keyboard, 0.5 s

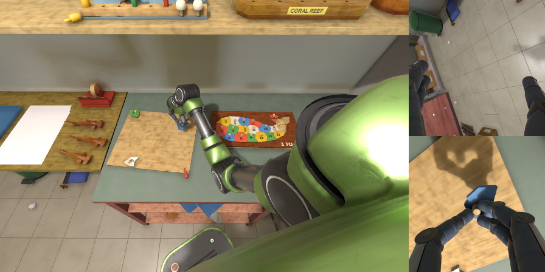R -124 724 573, 0 100 0, 85 0 -53, 4, tips 0 -13 145, 12 11 147, -12 7 146. L -528 817 -217, -43 80 43, 68 60 -42, 126, tips 0 75 145, 12 -74 147, -12 -74 147. Base. Head -32 56. Camera 819, 0 83 56, 100 0 0

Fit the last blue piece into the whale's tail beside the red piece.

R> d137 r2 w20 k1 e14 l1 x3
